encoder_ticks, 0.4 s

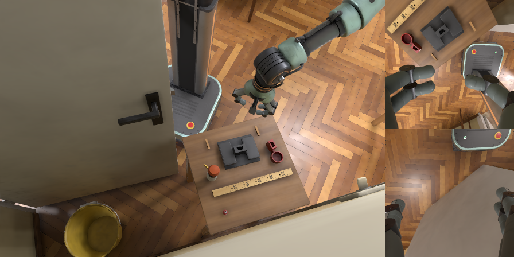R joints -16 0 109 0 -93 -90, 329 -237 161, 0 0 -100, 0 100 0, 126, tips 0 -75 146, 12 74 147, -12 74 147. L joints -33 80 127 63 -69 127, 309 389 305, 0 -2 -100, -2 -100 2, 38, tips 0 28 130, 12 -27 130, -12 -27 130. Torso joints 896. Base. Camera 769 366 1141, -35 -13 -93, -40 92 2
1868,2049,3286,2048,989,1024,126,0,-75,146,12,74,147,-12,74,147,1676,2959,3489,2764,1259,3497,38,0,28,130,12,-27,130,-12,-27,130,896,0,0,2048

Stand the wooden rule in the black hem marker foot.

1869,2048,3284,2047,990,1024,126,0,-75,146,12,74,147,-12,74,147,1691,2929,3487,2754,1233,3484,38,0,27,129,12,-26,131,-12,-26,131,853,0,0,2048
